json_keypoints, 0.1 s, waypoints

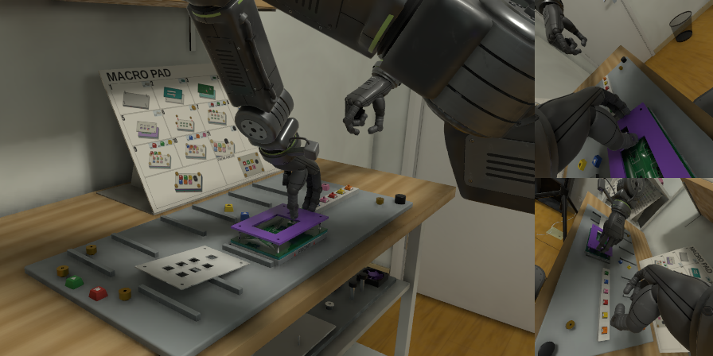R 392 -214 153, 0 0 -100, 50 87 0, 11, tips 15 23 90, 14 56 91, 6 36 62, -8 34 55, -18 33 50. L 384 9 64, -1 -1 -100, -5 100 -1, 33, tips 12 -16 104, 20 -60 105, 5 -63 105, -8 -35 49, -17 -32 46. Base. Camera -41 673 361, 58 -76 -30, -79 -61 3
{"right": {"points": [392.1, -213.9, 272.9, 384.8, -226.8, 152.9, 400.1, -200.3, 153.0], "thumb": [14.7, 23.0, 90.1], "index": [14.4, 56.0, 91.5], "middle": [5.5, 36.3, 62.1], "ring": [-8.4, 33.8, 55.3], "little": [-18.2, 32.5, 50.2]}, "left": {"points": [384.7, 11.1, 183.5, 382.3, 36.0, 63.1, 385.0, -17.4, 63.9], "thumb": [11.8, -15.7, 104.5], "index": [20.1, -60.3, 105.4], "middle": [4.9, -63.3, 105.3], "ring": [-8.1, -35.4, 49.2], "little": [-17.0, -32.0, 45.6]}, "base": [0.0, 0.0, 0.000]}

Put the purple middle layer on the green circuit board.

{"right": {"points": [392.0, -213.8, 272.9, 384.8, -226.9, 152.9, 400.1, -200.4, 153.0], "thumb": [14.7, 23.1, 90.0], "index": [14.0, 56.6, 91.4], "middle": [5.5, 36.4, 61.8], "little": [-17.9, 32.7, 49.9]}, "left": {"points": [384.5, 10.1, 170.0, 383.3, 28.0, 49.8, 385.1, -10.3, 50.2], "thumb": [14.0, -31.0, 101.3], "index": [19.1, -51.5, 103.5], "middle": [4.6, -56.1, 103.4], "ring": [-8.2, -34.9, 49.8], "little": [-17.0, -32.8, 44.8]}, "base": [0.9, 1.1, -0.001]}
